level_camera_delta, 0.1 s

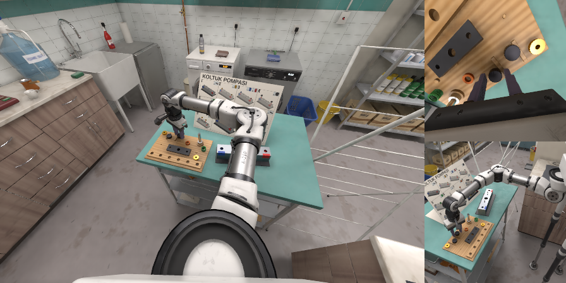R -179 553 537, -1 100 0, -75 -1 66, 39. Camera 1466, 0 75 66, 100 0 0

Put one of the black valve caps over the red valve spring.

R500503500
